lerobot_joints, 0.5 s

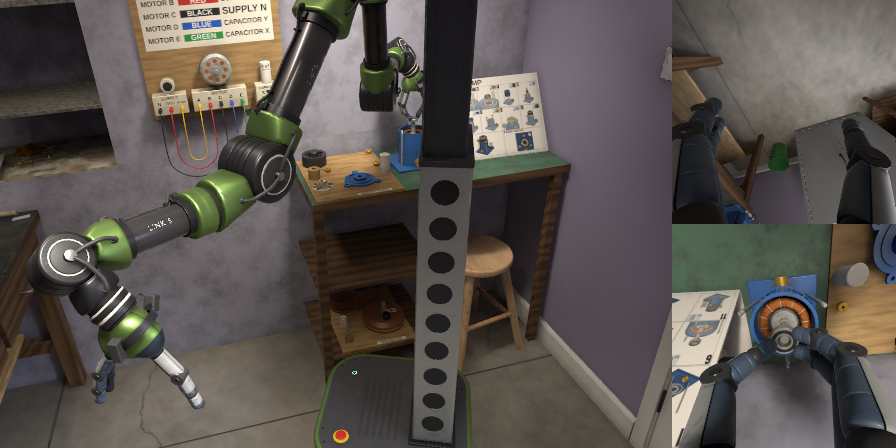R joints 93 5 99 -35 -84 -120, -1 -661 190, 0 0 -100, 91 42 0, 17, tips 0 -16 144, 12 17 146, -12 17 146. L joints 60 33 62 -37 -112 -69, 298 723 209, 0 0 -100, -100 0 0, 126, tips 0 75 145, 12 -74 147, -12 -74 147. Torso joints 817. Base. Camera -110 1235 806, 19 -85 -49, -98 -19 -5
{"right_j1.pos": 92.5, "right_j2.pos": 4.9, "right_j3.pos": 98.8, "right_j4.pos": -35.1, "right_j5.pos": -83.9, "right_j6.pos": -119.9, "right_grip.pos": 13, "right_thumb_x.pos": 0.0, "right_thumb_y.pos": -16.5, "right_thumb_z.pos": 144.0, "right_index_x.pos": 11.5, "right_index_y.pos": 17.1, "right_index_z.pos": 146.5, "right_middle_x.pos": -11.5, "right_middle_y.pos": 17.2, "right_middle_z.pos": 146.1, "left_j1.pos": 60.2, "left_j2.pos": 32.7, "left_j3.pos": 61.6, "left_j4.pos": -37.1, "left_j5.pos": -112.2, "left_j6.pos": -69.1, "left_grip.pos": 100, "left_thumb_x.pos": 0.0, "left_thumb_y.pos": 75.2, "left_thumb_z.pos": 145.4, "left_index_x.pos": 11.5, "left_index_y.pos": -74.1, "left_index_z.pos": 146.5, "left_middle_x.pos": -11.5, "left_middle_y.pos": -74.1, "left_middle_z.pos": 146.5, "t1.pos": 817.3, "forward.pos": 0.0, "left.pos": 0.0, "turn_left.pos": 0.0}

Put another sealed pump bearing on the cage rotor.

{"right_j1.pos": 92.6, "right_j2.pos": 4.6, "right_j3.pos": 96.6, "right_j4.pos": -35.3, "right_j5.pos": -81.9, "right_j6.pos": -118.5, "right_grip.pos": 1, "right_thumb_x.pos": 0.0, "right_thumb_y.pos": -7.3, "right_thumb_z.pos": 140.2, "right_index_x.pos": 11.5, "right_index_y.pos": 8.3, "right_index_z.pos": 143.4, "right_middle_x.pos": -11.5, "right_middle_y.pos": 9.3, "right_middle_z.pos": 143.1, "left_j1.pos": 60.2, "left_j2.pos": 32.7, "left_j3.pos": 61.6, "left_j4.pos": -37.0, "left_j5.pos": -112.2, "left_j6.pos": -69.1, "left_grip.pos": 100, "left_thumb_x.pos": 0.0, "left_thumb_y.pos": 75.2, "left_thumb_z.pos": 145.4, "left_index_x.pos": 11.5, "left_index_y.pos": -74.1, "left_index_z.pos": 146.5, "left_middle_x.pos": -11.5, "left_middle_y.pos": -74.1, "left_middle_z.pos": 146.5, "t1.pos": 817.3, "forward.pos": 0.0, "left.pos": -0.1, "turn_left.pos": 0.0}
